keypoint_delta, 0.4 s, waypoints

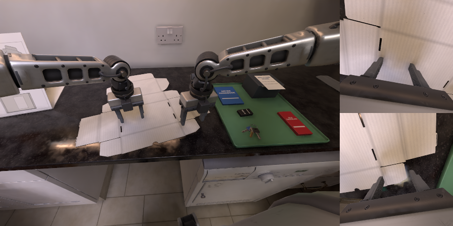R 86 361 317, -6 100 -2, 95 6 32, 70. L -153 380 347, 0 100 1, 95 0 31, 70. Base. Head -15 46. Camera 395, 0 72 70, 100 0 0

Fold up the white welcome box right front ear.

R491523498500499500500499500 L500510500500500500500500500 B500500500 E501500
